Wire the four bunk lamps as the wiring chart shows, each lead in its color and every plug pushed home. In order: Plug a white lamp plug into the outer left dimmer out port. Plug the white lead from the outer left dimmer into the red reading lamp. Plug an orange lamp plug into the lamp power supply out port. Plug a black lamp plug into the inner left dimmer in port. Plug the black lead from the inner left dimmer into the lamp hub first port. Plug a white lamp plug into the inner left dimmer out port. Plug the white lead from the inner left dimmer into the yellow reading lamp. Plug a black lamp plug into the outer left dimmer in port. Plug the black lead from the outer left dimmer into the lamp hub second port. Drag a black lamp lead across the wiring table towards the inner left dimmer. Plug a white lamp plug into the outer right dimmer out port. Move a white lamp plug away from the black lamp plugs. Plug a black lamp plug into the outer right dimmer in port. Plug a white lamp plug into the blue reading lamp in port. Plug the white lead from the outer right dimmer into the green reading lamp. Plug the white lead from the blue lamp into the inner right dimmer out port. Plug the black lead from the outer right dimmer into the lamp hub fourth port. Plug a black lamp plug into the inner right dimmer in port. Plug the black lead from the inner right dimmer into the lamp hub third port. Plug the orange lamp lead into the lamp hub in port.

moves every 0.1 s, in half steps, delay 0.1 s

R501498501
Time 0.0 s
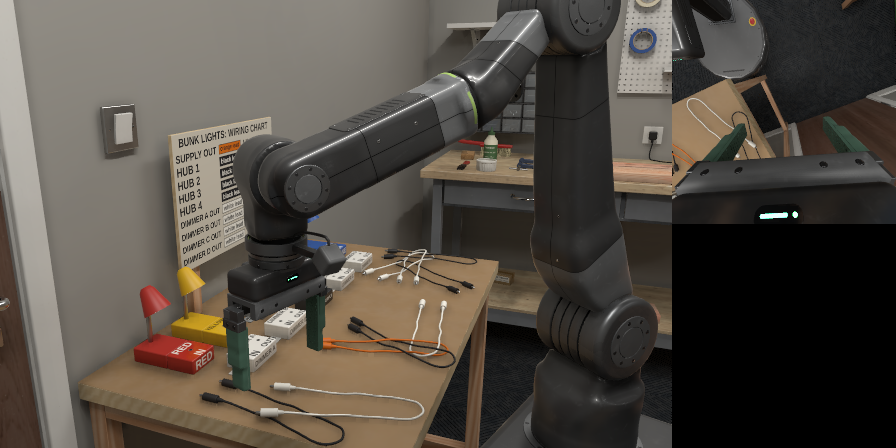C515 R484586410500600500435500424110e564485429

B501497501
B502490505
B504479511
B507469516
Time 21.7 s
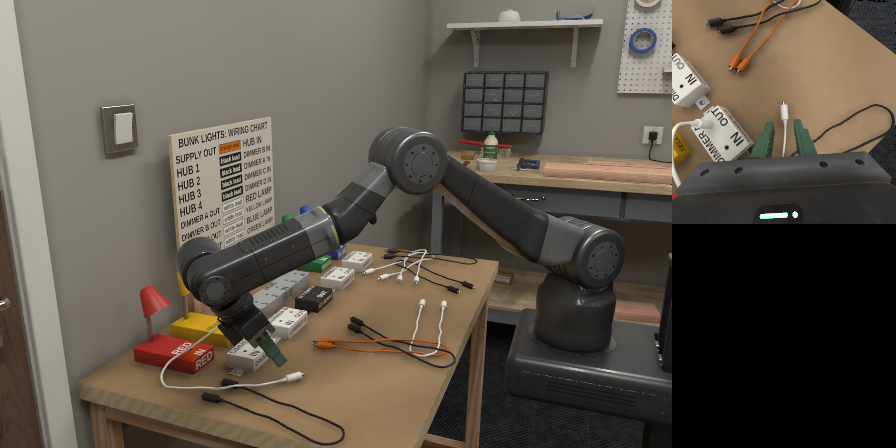C515 R476628491546585526549500413028e531537489

R524532514
R524536514
R519534509
R513530506
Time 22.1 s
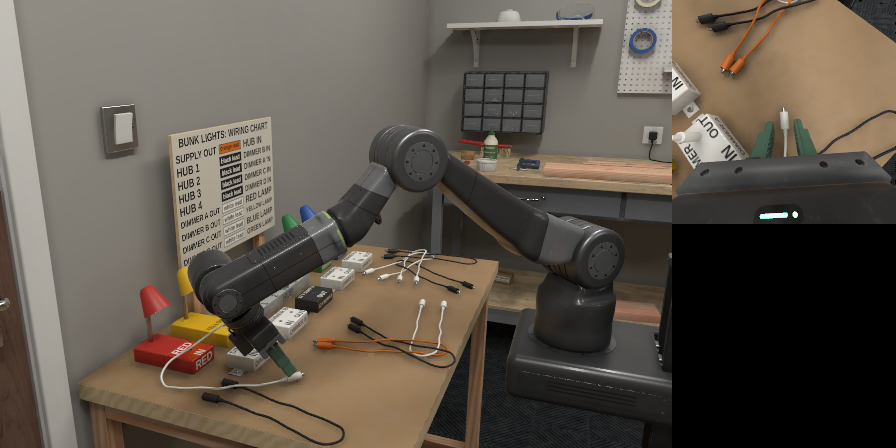C515 R480635493547585526548500412028e531537490

R506518503
R503504501
hold
R503498501500500500473
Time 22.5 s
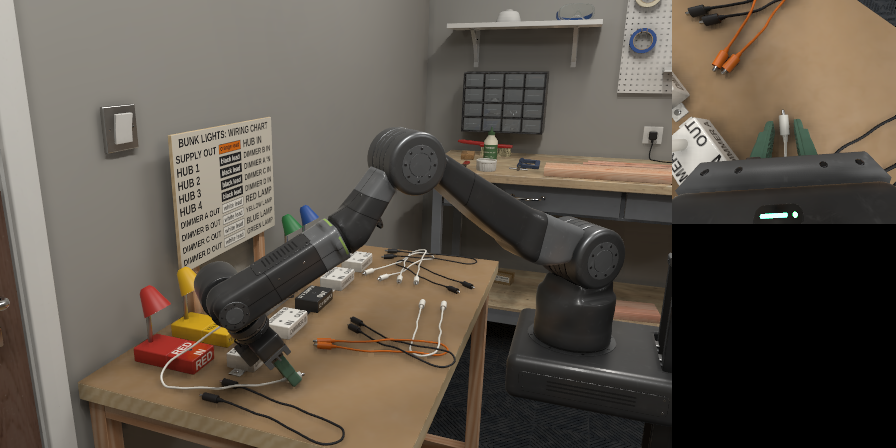C515 R481639494547585526548500412028e531537490

hold
hold
hold
hold
hold
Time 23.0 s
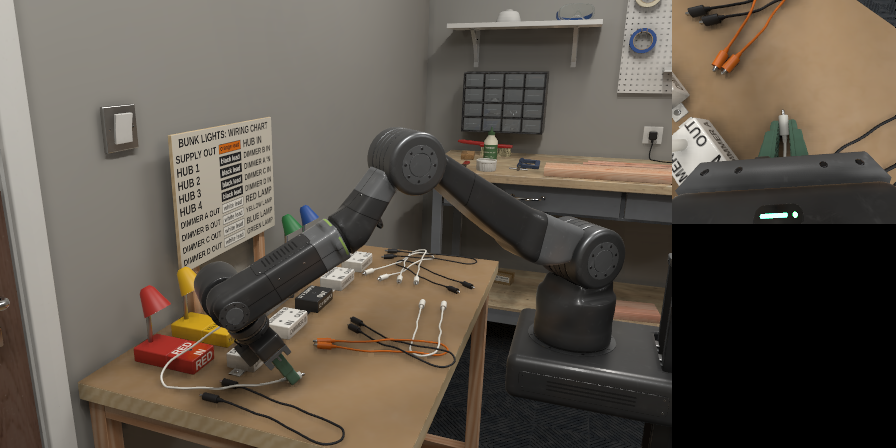C515 R481639494547585526548500412013e531538490

hold
hold
R498472501499504505500
R495446503499510510500
R485430506499520522500
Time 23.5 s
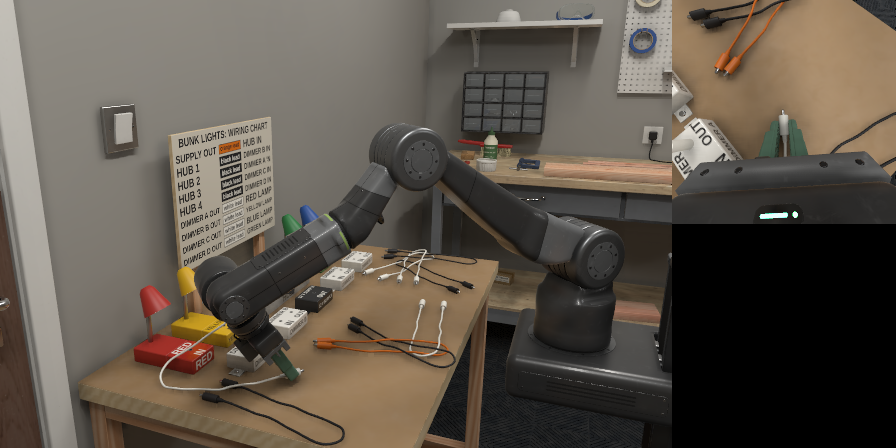C515 R481635494545586524546501411013e531536490

R476428510499528531500
R467428510499534538500
R461436513501536541500
R458446515504536542500
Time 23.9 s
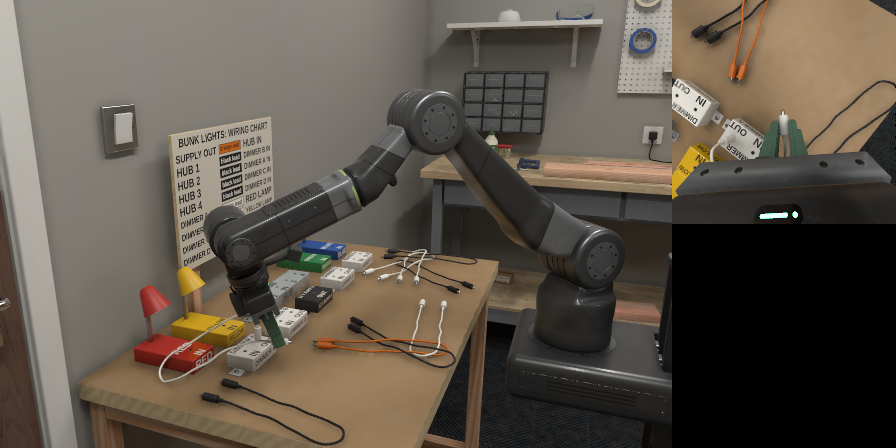C515 R473618496524596515521510403013e541519497

R455454515505538544500
R452460517506538543500
R453464518508536542500
R453472518511536542500
